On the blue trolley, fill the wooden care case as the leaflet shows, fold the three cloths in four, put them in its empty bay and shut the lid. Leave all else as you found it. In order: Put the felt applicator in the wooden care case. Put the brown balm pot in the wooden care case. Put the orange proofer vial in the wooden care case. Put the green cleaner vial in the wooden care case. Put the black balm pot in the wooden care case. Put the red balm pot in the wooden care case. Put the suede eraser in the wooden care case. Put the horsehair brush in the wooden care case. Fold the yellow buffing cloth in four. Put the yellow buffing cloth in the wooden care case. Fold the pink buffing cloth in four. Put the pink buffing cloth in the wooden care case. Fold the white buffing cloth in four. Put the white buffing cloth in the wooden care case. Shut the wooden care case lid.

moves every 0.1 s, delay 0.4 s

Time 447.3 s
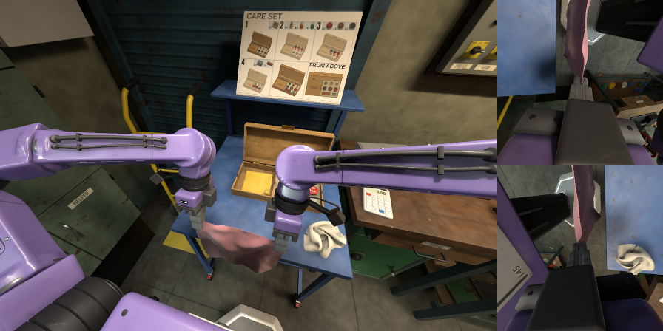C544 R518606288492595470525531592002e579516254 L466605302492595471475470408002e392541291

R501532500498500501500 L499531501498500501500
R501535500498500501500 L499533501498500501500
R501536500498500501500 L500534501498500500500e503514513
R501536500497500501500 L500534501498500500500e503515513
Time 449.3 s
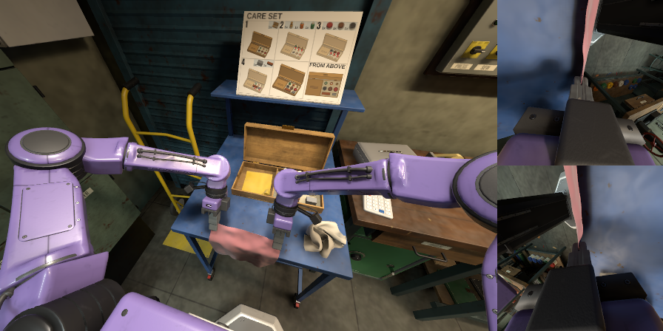C544 R523638302488590458523544587002e575538277 L470638317489590458476456413002e408552310

R506499522 L506499522
R506500522 L506499522
R506499522 L506499522
R506499522 L506499522
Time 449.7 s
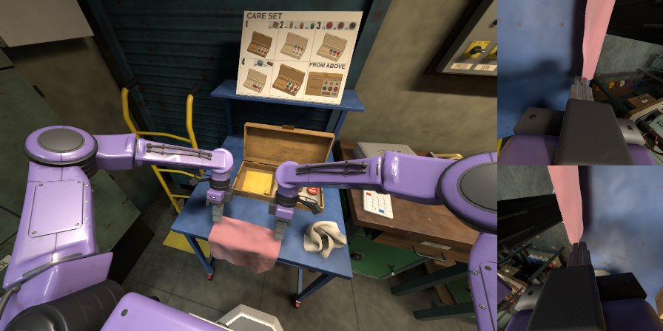C544 R525638310488590458523544587002e574541279 L472638325489590458476456413002e412552313

R506499522 L506499522
R505497521 L506497522
R505495521 L506494521501499500500
R505491520501500499500 L505491520502499500500e509500503
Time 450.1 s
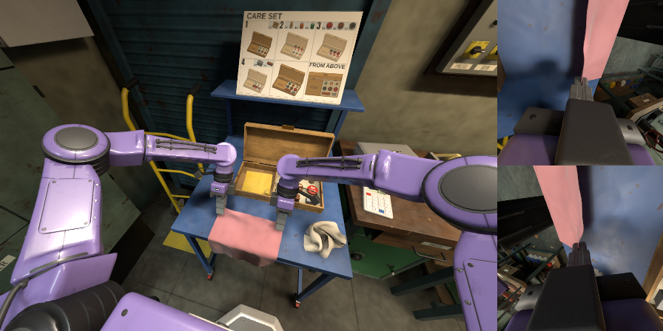C544 R527638317488590458523544587002e573545282 L474638333489590458476456413002e417553315

R505489519502501499500 L505489519502500500500e508501503
R505487518 L505487519502500500500
R505486519502500499500 L505486519502500500500
R506486519502500500500 L505486518502500499500
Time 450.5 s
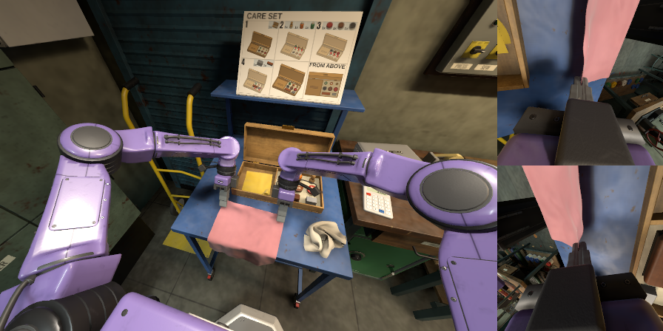C544 R529637325489590458523544587002e571548283 L476636340489590458477457413002e421553317

R505486519502500500500 L505487518502500499500
R505486518503500500500 L505487518502500499500
R504486518 L505486518502500500500
R505487517502500499500 L505487517502500500500
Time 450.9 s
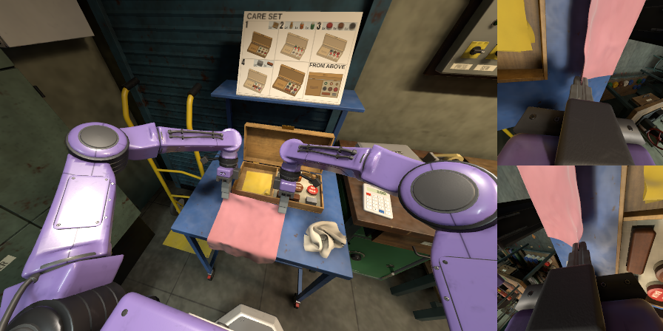C544 R530632331489591460524541588002e570549284 L478632347489591460477459412002e424553317

R504489515 L505488516502500500500
R504492512501500499500 L504491512
R502494508 L502494509
hold
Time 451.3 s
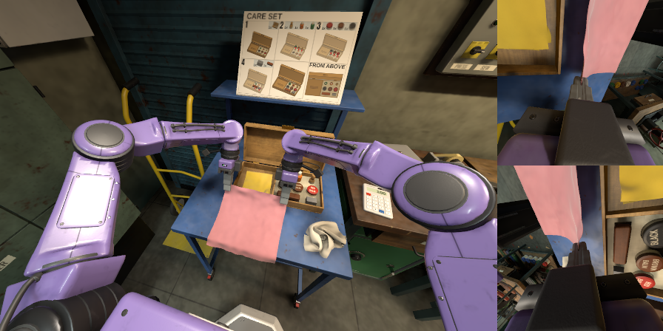C544 R532628337489592463524539589002e568550285 L479628353490592462476461411002e428552318

hold
L500499500
hold
hold
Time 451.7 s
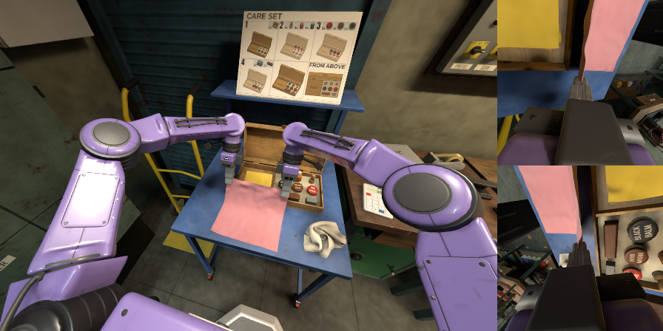C544 R533625341490593463524538589002e566551285 L481625357490593464476462411002e430551318

hold
Re505503500 L500500500
Re510507500
Re513511502
Re514514502
Re513514502
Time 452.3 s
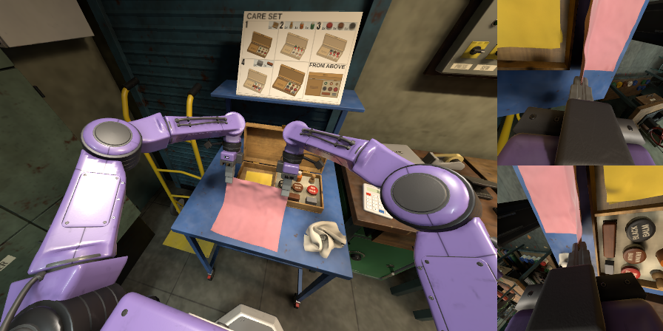C544 R533625341490593464524538589002e566552285 L481624357490593464476462411002e430551318

R500500499501500500500 L499500498501500499500
R499500496503500499500 L498500496503500499500
R497499491506500499500 L497500492505501499500
R495499486508501498500 L496499487506501498500
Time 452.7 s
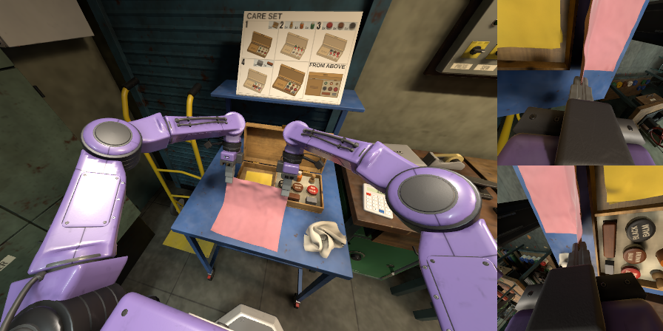C544 R533625341490593463524538589002e571555286 L481624357490593464476462411002e430551318

R495499482510501498500 L494499483508501498500
R494499479511501497500 L494499481509501497500
R494499478512501497500e519475483 L493500480510501497500e467494486
R493501477512501497500 L493500479511501497500e468496486
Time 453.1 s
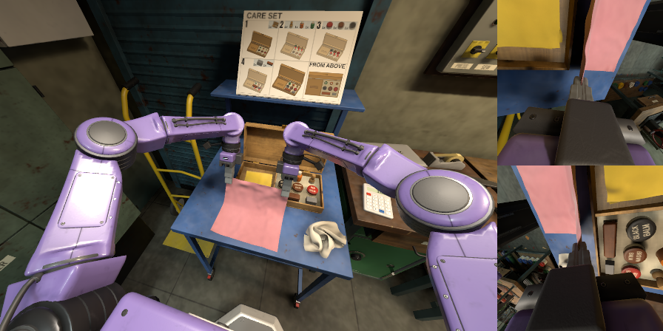C544 R533625340491594467525534591002e575552284 L480624355491594467475466409002e426549317

R493503478512501497500 L493502479511501497500
R493505478512501497500 L494504479510501497500
R494507478511501496500 L493507479509501497500
R494508478511501496500 L493509479509501497500
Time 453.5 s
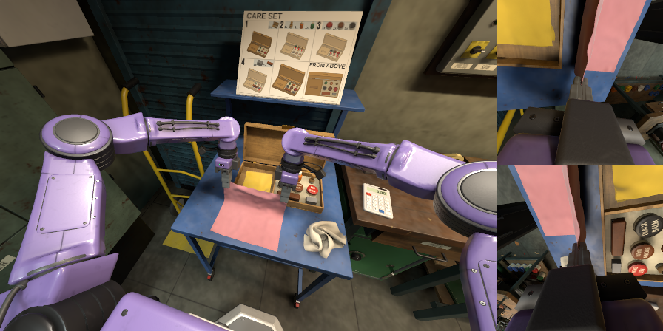C544 R531624333494598480527521594002e581544279 L478624349494597478473477406002e416547312

R494509479511501497500 L493510478509501497500
R494510479511501497500 L494510479509501497500
R494511480510501497500e495486491 L495511480508501498500
R494512481509501497500e492488493 L495512481507501498500
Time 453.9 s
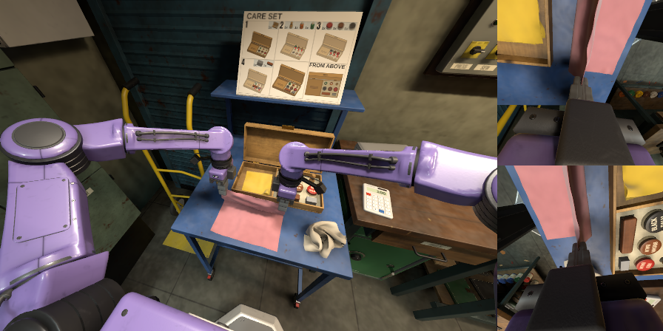C544 R528626326498600494528506596002e583537274 L475626342497599489472489405002e407547308

R495514483508500498500e489490495 L495514482506500498500
R495515484507500498500e486489496 L495515483506500498500
R495516484507500498500e483490497 L495516484505500498500
R495516484507500498500e481490498 L495516485505500498500
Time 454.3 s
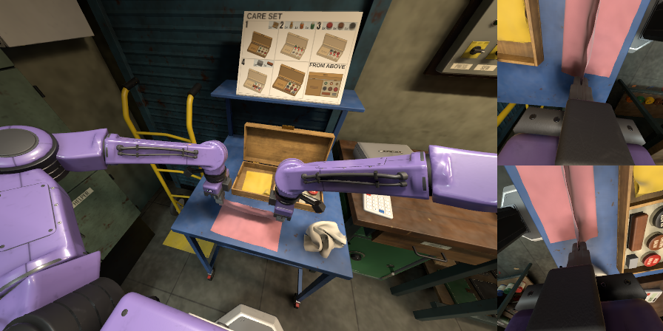C544 R526630319502600506530493595002e581531271 L473630335500600500471500404002e400548304

R496516485507500498500e480492498 L495516485504500498500e489512495
R496516487506500498500 L496516487504500499500e492511497
R497517489505500498500 L497516488504500499500
R497517491 L497516490
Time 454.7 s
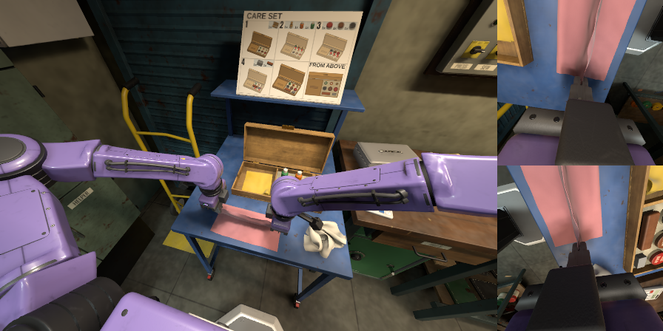C544 R524635313505599515530484594002e576528269 L472635330502600506470507405002e395551301

R498515493503500499500 L497515491502500499500
R498513493 L498513493502500499500
R499509495502500500500e492501502 L498510495
R499506497502500500500e498503503 L499506496
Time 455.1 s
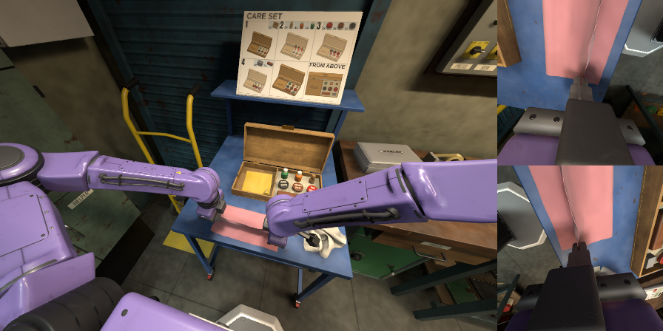C544 R523641309507597522529477593002e569526270 L470640325504599511471512405002e393554300

L500503498
R500502499
L500501500
hold
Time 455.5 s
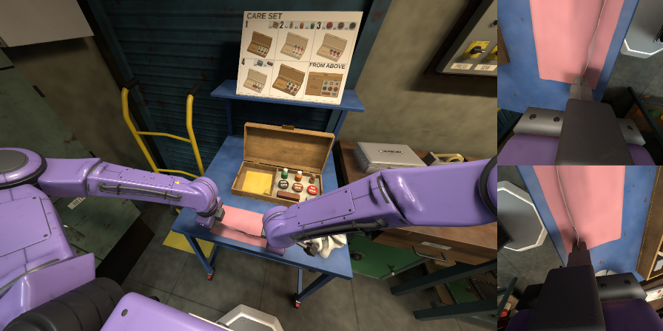C544 R523645307508597524529475592002e566526270 L470645323504599513471514405002e392556300

hold
hold
L499501498
L498501497
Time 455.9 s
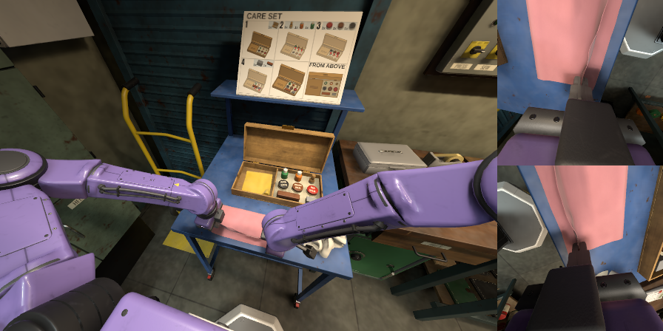C544 R522645307507597525529474592002e566527271 L469645323505599513471514405002e392556300

L498501496
R500499500500500500523 L499500496500500500523
L499499497
R500498500500500500530 L500498499500500501530
R500497500 L500497500
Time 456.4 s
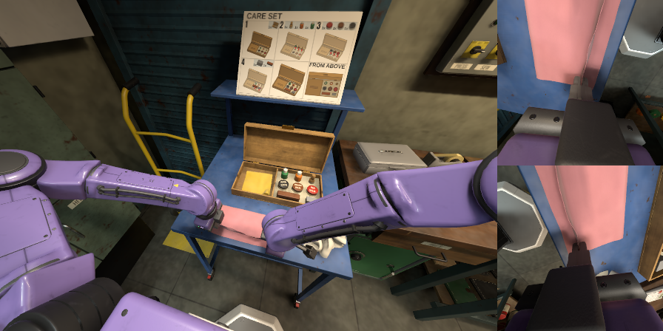C544 R522645307507597525529474592002e566527271 L469645322505599513471514405002e391557300

R500497500 L500496500
R500495500 L500495500
R500493500500500500503 L500494500500500500503
R501489500 L501491500
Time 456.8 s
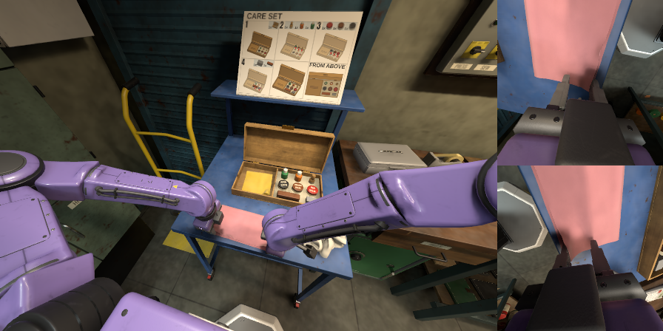C544 R522645307507597525529474592040e566527271 L469645321504599513471514405040e391556300

R502484501 L502487501
R505475501 L504482502499500500500
R509468502499500500500 L507478504498500500505
R517466501497499501500e536493483 L512480506497499501500e512488506
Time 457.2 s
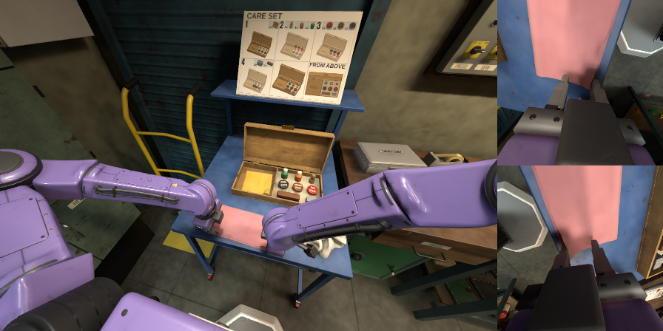C544 R523643307507597525529474592043e567525269 L469643321504599513471514405043e391555299

R526469501495499501504e544498482 L518485509495498502504
R534475501493499502500e549504482 L524492511493498502500
R539479502492499502500e548507481 L527497513492498502500
R541480502492499502500e546509480 L525499511492498502500
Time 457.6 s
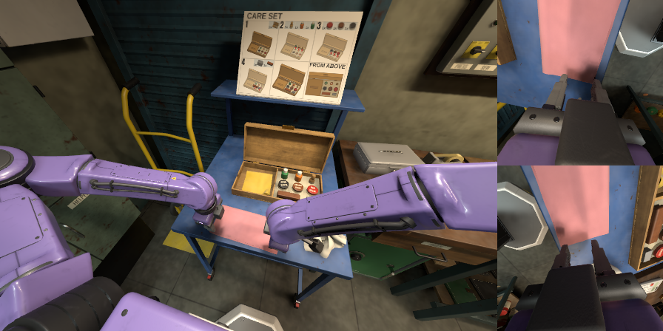C544 R525633307507597524529475592043e575522264 L471636323504599512471512405048e393552299

R541480501492499502500 L519500508494498501500
R541480501492499502500 L512500505
R541480500492499502503 L505500502499500500503
R541480501492499501500 L502500501500500500500
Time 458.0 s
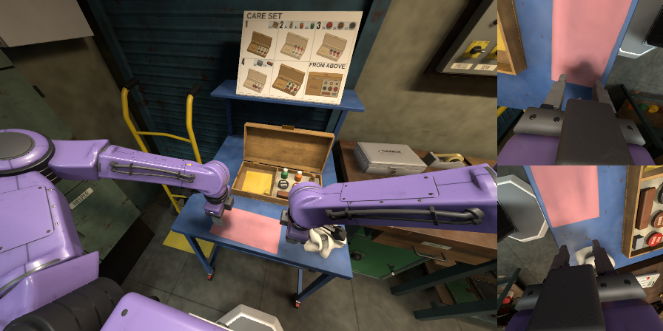C544 R537625308504599516528484595047e591524258 L479634326501600503473503404052e403548306

R540480501492499501500 L500500500
R534484501493499501500e520509484
R526487501495499501500
R515493500
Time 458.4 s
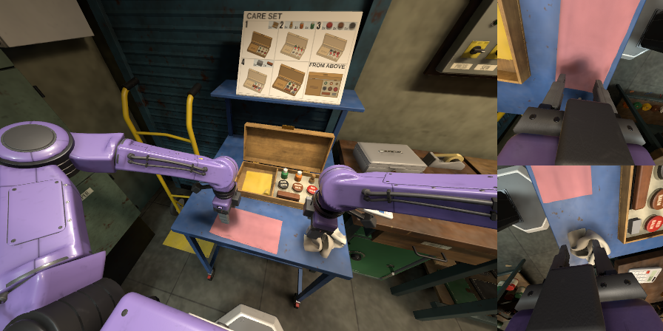C544 R551618308501600507527493596050e603527250 L482634328500600500474500403055e407547308

hold
hold
hold
hold
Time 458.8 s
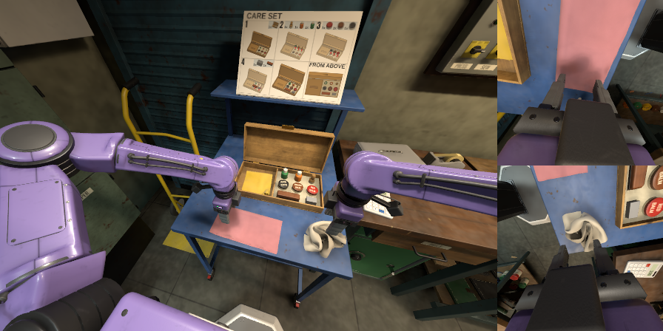C544 R561613308500600501526500597050e609529245 L482634328500600500474500403055e407547308

hold
L500505500
R500500500 L500511499
L499520499
L499526499
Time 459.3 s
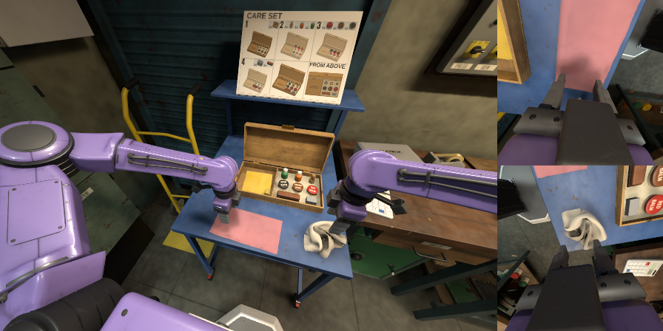C544 R561613308500600500526500597050e609529245 L482634328500600500474500403055e407547308

L499526500
L499522500
L499515500
L498511500
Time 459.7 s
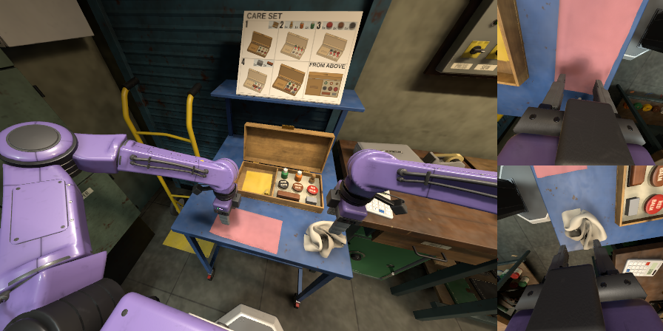C544 R561613308500600500526500597050e609529245 L482638327500600500474500403055e408549309

L495506501
L490503503500500500497
L483501504500500500509e483507493
L476501506
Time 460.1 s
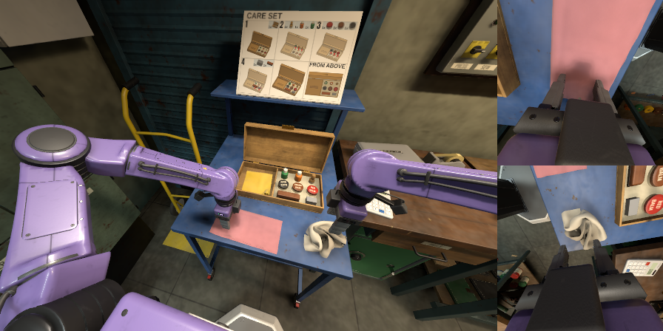C544 R561613308500600500526500597050e609529245 L481646327500600500474500403055e409551311

L472501507
L471501508
L471501507
L471501507
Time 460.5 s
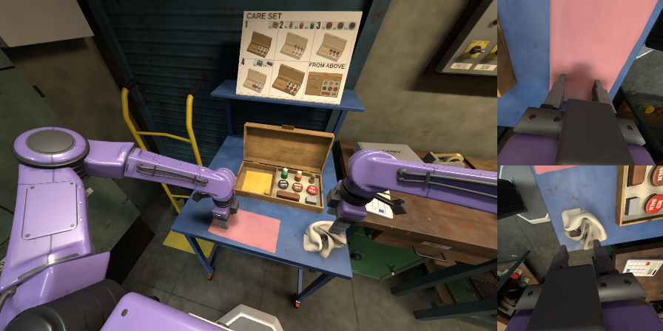C544 R561613308500600500526500597050e609529245 L478647328500600500474500403054e404553309

L471501507500499500500
L471501508e478512483
L471501508e478512482
L471501508e479514482
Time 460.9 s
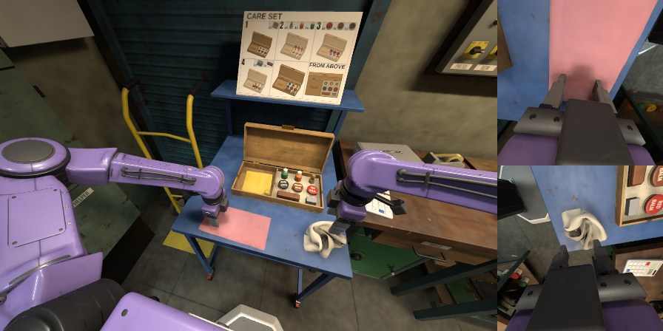C544 R561613308500600500526500597050e609529245 L468647331500600500474500403054e396555304

L471501507500500501500e480514482
L471501507
L471501507
L471501508
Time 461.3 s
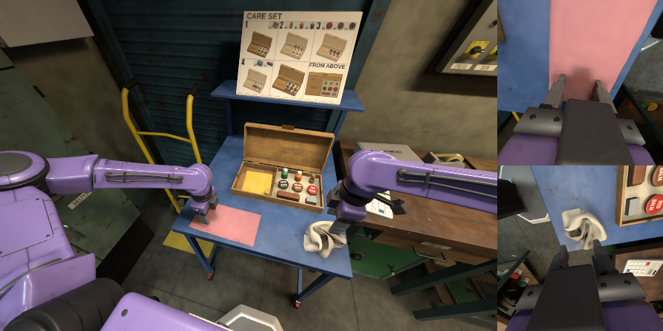C544 R561613308500600500526500597050e609529245 L459647334501600500475500403054e389559298

L470501508
L471501508500499500500
L475501506
L481501505
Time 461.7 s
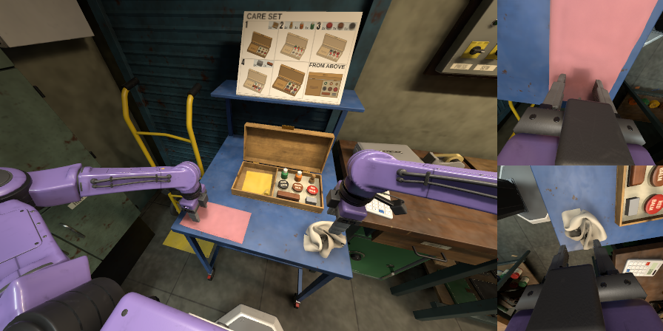C544 R561614308500600500526500597050e609529245 L450647336500600500475500403054e383564292

L488501503
hold
hold
hold
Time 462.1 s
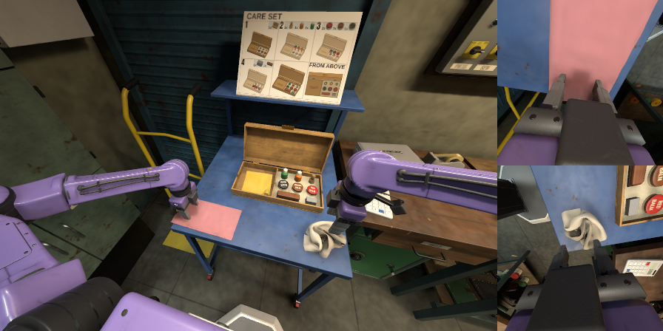C544 R561614308500600500526500597050e609529245 L441647338501600500476500403054e378569286

hold
L498495500500501500500
L497488501
L495483501497499498500
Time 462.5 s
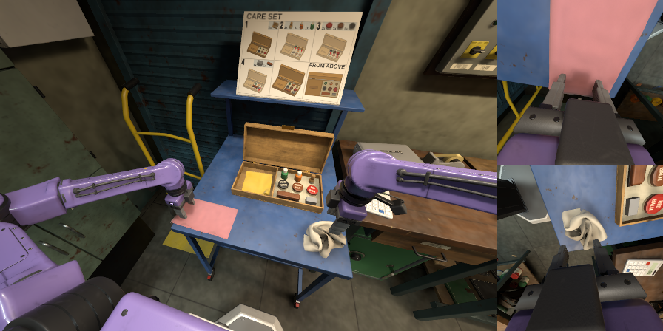C544 R561614308500600500526500597050e609529245 L438647339500600500476500403054e378569285

L493482501494496496500
L491487501490492493500
L490492500488490491500
L490495500486489490500
L490496500485488490500
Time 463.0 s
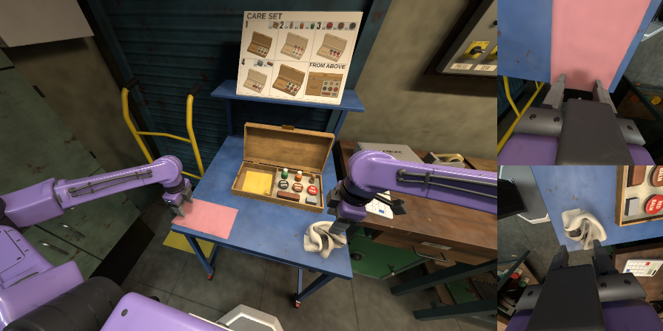C544 R561613308500600500526500597050e609529245 L437642339502600497477498403054e377570283

L490497500485487490500
L490497501485487490500
L490497501486488490500
L490496501486488490500
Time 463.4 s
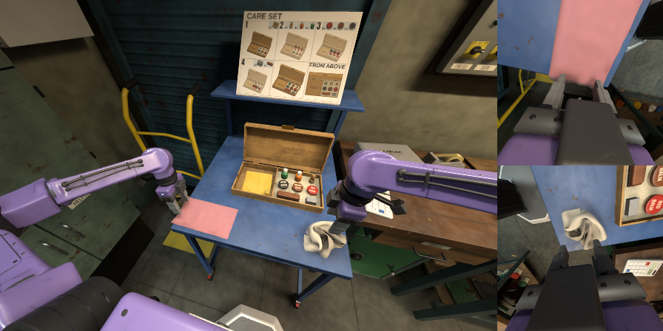C544 R561613308500600500526500597050e609529245 L434640339514598483488485402054e376571282

L490496501485488490500
L490496501485487490500
L490496502485487490500
L490496502486487490500
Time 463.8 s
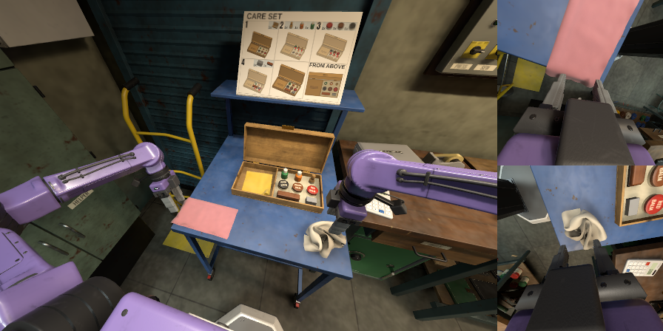C544 R561614308500600500526500597050e609529245 L430639339529591470500469405054e377571283

L490496502486488490500
L490496502486488490500
L491496502485488490500
L491497503485488490497
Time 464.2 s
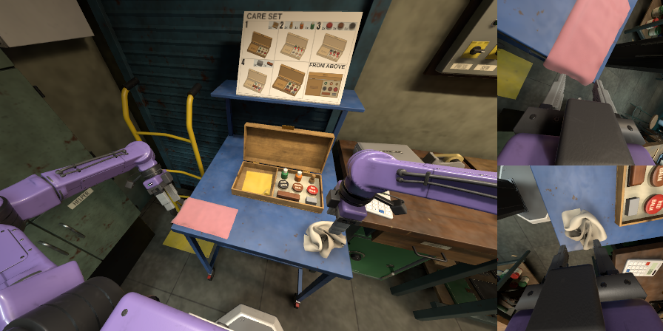C544 R561614308500600500526500597050e609529245 L427638340544581461509452412054e378570285

L493498502485488491500
L495501502484488491500
L498503501484488491500
L499505501484488491500
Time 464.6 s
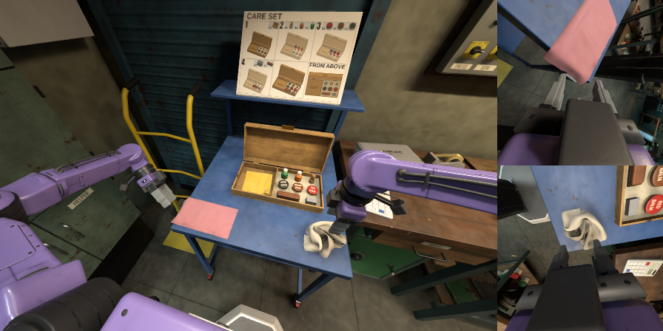C544 R561613308500600500526500597050e609529245 L424636341559567455514437424053e379569288

L500506501484488492500
L500506502484489492500
L500506502484489492500
L500506502484489491500
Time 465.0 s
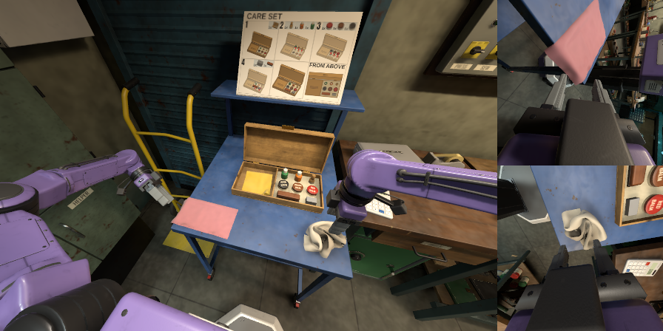C544 R561613308500600500526500597050e609529245 L422637341572552453516422439051e382569292

L500506502483489491500
L499506502483488491500
L499506502483488491500
L499506502484488491500
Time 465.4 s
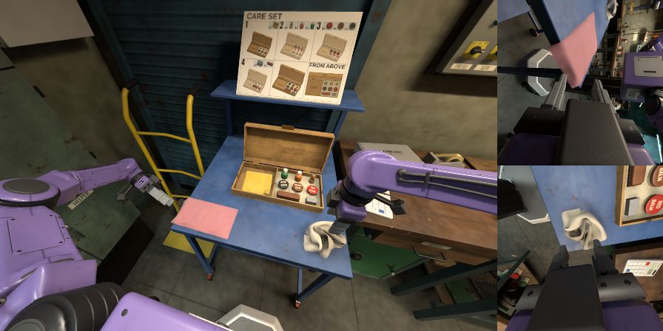C544 R561614308500600500526500597050e609529245 L422639342582535455515411457051e386573297

L499506503484489491500
L500506503484489492500
L501509503485490492500
L503511502487491493500
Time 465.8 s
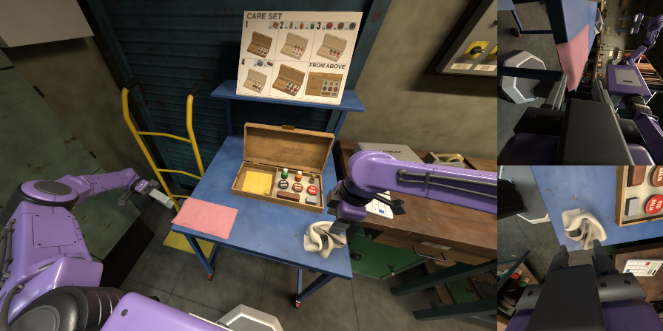C544 R561613308500600500526500597050e609529245 L422641343591518462510403477051e388579300

L505514500491494495500
L506515499
L505511499498498499500
hold
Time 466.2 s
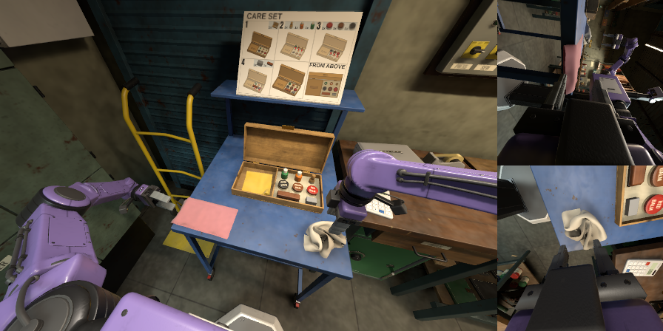C544 R561613308500600500526500597050e609529245 L422644344596503471502400495051e390585301

hold
hold
L504501499
L509501498
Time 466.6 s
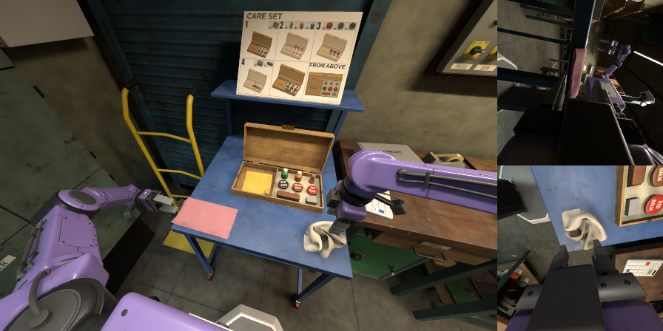C544 R561614308500600500526500597050e609529245 L424648343597500474500400500051e392589302

L515501496
L517501495
L516501495
L514500496500500500496
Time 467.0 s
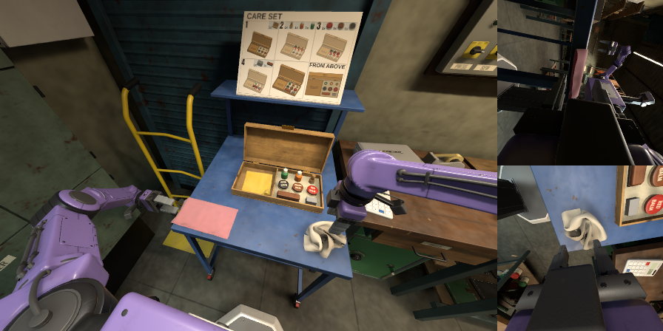C544 R561614308500600500526500597050e609529245 L425648343597500474500400500051e392588302

L509498498
L504495499500500500492
L499493500
L495493501500500501492
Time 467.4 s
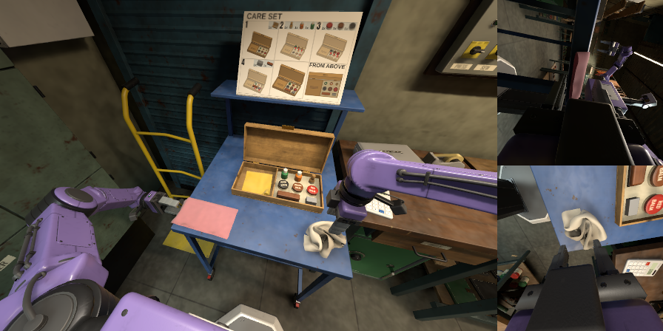C544 R561614308500600500526500597050e609529245 L430648342597500474500400500047e391586302

L494493502
L494494501500500500494
L498495500
L501496500500500500495
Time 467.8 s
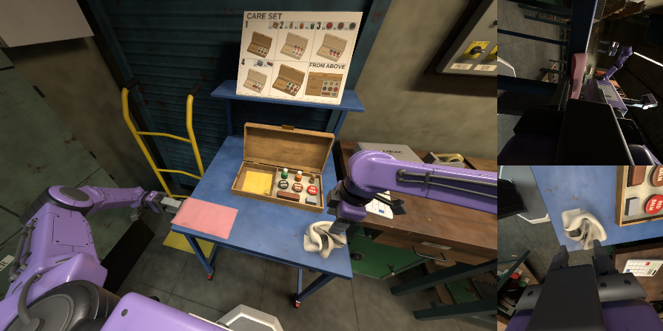C544 R561614308500600500526500597050e609529245 L431647341597500474500400500031e390584301

L504498499
L505501499500500500493
L504503499
L502504499500500500496
